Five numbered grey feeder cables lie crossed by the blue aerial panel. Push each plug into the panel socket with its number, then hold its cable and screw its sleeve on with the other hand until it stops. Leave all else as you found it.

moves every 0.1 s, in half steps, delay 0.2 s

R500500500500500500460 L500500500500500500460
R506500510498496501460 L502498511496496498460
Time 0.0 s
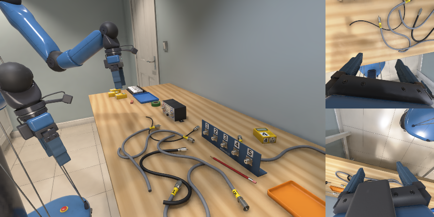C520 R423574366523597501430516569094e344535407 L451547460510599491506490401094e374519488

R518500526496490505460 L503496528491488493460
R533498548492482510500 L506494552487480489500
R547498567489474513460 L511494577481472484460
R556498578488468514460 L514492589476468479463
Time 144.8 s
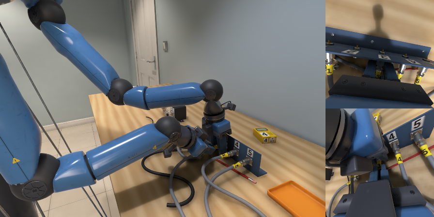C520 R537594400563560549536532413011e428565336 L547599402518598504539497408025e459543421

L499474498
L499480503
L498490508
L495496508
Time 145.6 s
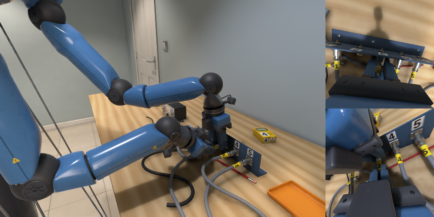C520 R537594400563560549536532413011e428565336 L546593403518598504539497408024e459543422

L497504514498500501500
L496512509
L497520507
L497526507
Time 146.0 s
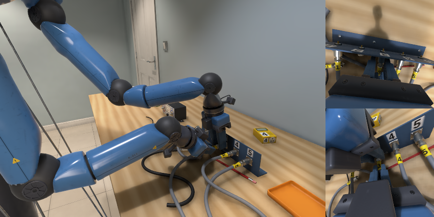C520 R537594399563560549536533413011e428565336 L546594404518598503539496408026e458544422

L499530505
L504522495
L508508486
L506490487
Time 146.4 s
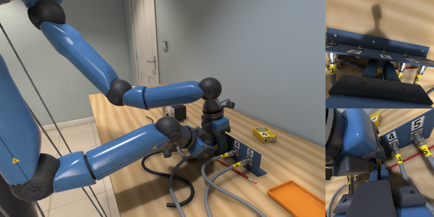C520 R537594399563560549536533413011e428565336 L546598403518598503539496408025e458544422

L501480495
L501474497
L500476500
L498482504
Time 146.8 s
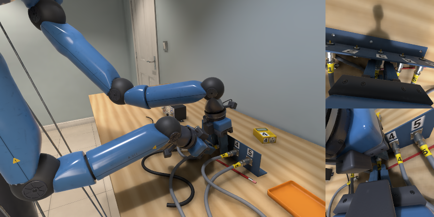C520 R537594400563560549536532413011e428565336 L547596402518598504539496408025e460542421

L496490509
hold
L498500504
hold
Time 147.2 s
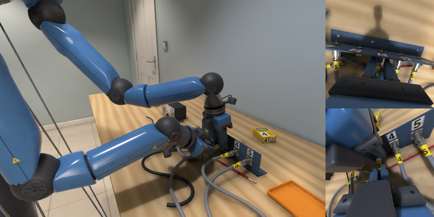C520 R537594400563560549536533413011e428565336 L547593403518598504539496408024e459543422

hold
L498506501
L497510499501498502476
hold
hold
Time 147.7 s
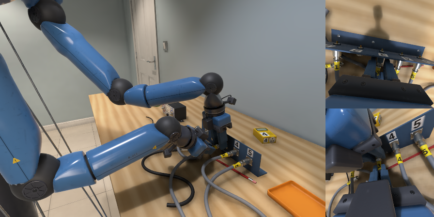C520 R537594400563560549536533413011e428565336 L547594403518598504539496408024e459543422

hold
hold
L499500503
L499500503503500501500
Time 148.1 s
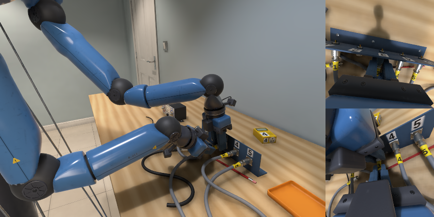C520 R537594399563560549536533413011e428565336 L546595403517598504540497408018e459543421

L500500504520500506500
L500500504537500515500
L500500504542500519500
L500498504538500517500
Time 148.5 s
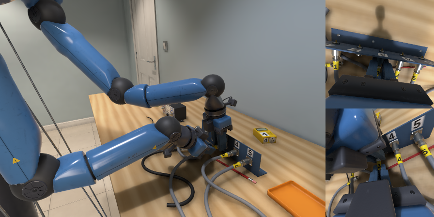C520 R537594399563560549536532413011e428565336 L546595403516598510539503408018e461541420

L500496504528500511510
L499496503513500506506
L499496503503500501500
hold
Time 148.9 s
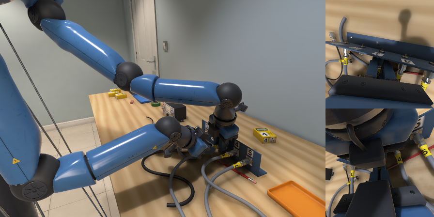C520 R537594399563560549536533413011e428565336 L546595403503593537537533413018e471526410

hold
hold
hold
hold
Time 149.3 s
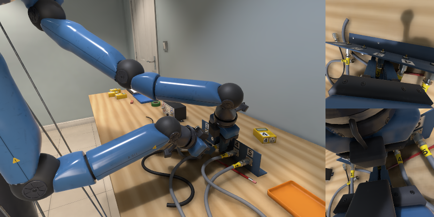C520 R537594400563560549536532413011e428565336 L546594404503592538537535414024e471525410

L500500500
hold
hold
L500500500500500500503
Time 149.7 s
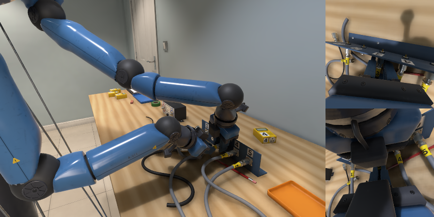C520 R537594400563560549536532413011e428565336 L546594404503592538537535414024e471525410

hold
R499500503500498500513 L500498500
hold
hold
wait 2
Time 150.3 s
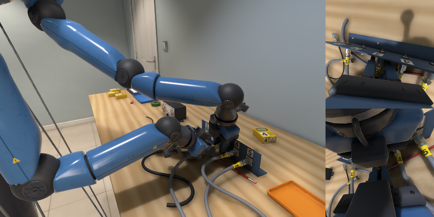C520 R537594400563560549537532413021e428565336 L546594403503592538537535414027e471525410

R499498498
hold
hold
L499492498495500499500
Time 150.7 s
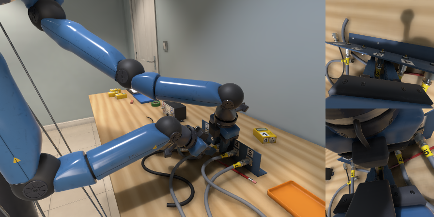C520 R537594400563560549537533413024e428565336 L546594404503592538537535414027e471525410

L497482495484500493500
L494474494477500488500
R493494497 L491466505474498488509
R488482491 L486454527471494487500
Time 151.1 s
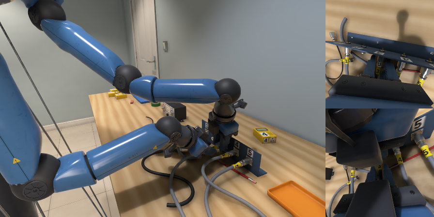C520 R537594400563560549537533413024e428565336 L546592403506595531538526411027e468530412

R483470487 L480446545471492487500
R477448486500502500500 L474442562474488488500
R474434495498506508503 L474442577477484488500
R473450525496518528500 L474444581478484490500
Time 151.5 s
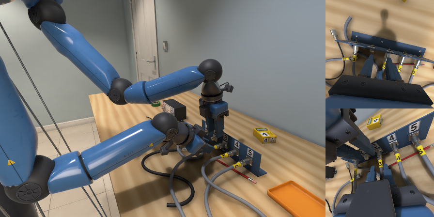C520 R534589397563560549537533413024e426566335 L543581409516598511544503410036e459543421

R475474555493532546500 L473448584479484489500
R476488568489542551500 L474456588478484487500
R475496571485548549500 L474464593479482485500
R472504570481552542500 L473472595480480482500
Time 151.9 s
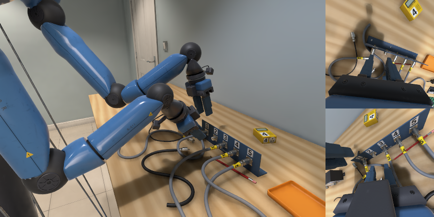C520 R528580404554576536513535407027e432565340 L536569427525597496554483417036e453550433

R473508568478556534500 L471480595481480481500
R475514567476560522500 L471490595481482481500
R476520566474560511500 L472498594482482478500
R480524559476554503500 L475506590487482478500
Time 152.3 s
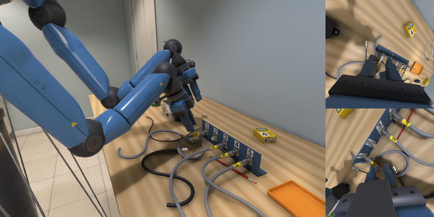C520 R523581420538593504465518408027e447556360 L530563448539591486561463430036e444555444

R482524551479548496500 L476514584489482478500
R484520543482540494500 L475524583489482478500
R487516533485532495500 L474532585491482477500
R492510519491520496500 L475534587491482477500
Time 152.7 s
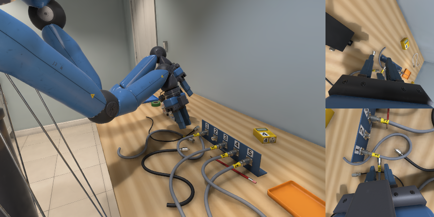C520 R518587432532591473431503428027e453543381 L525566468556581483562445443036e432560450

L476536584491482477500
L480532568493486481500
L486522546496490486500
L492510526499492494500
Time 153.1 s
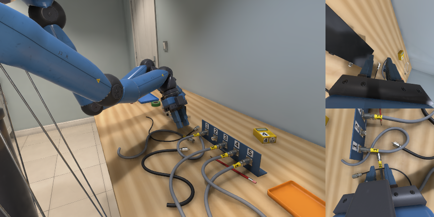C520 R517588436530588464422501437027e456533390 L520573487571569486558431456036e420563451

L496504509
hold
L500500500
hold
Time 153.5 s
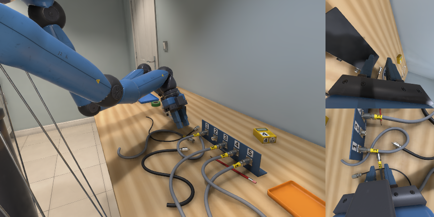C520 R517588436530588464423501437027e456533390 L518576492575566488557428459036e416564451

hold
hold
L502498499
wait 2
R502516496506502506500
R506530494512506512500
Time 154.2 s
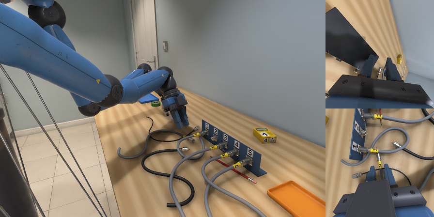C520 R517588436530588464423501437027e456533390 L518575492574566488557428459036e417564451

R506536494512506512500
R505536497509504507500
R503532498505502504500
R500526500
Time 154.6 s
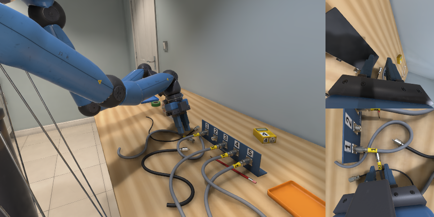C520 R518595435523592469420500439027e458534388 L518575492574566488557428459036e417564451

R498514501
hold
hold
R499500498500500500474
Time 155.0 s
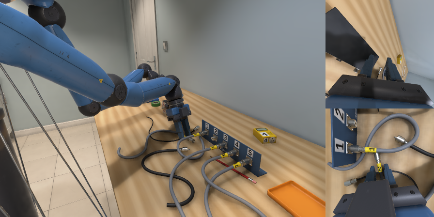C520 R518600435521593470420499440027e459533388 L518575492574566488557428459036e417564451

hold
R500500500
hold
hold
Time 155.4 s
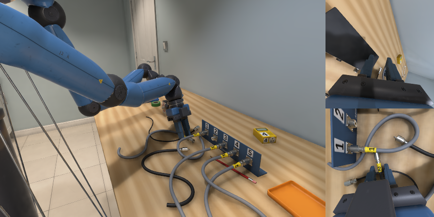C520 R518600435521593471420499440020e459533388 L518575492574566488557428459036e417564451

hold
hold
hold
R488490512
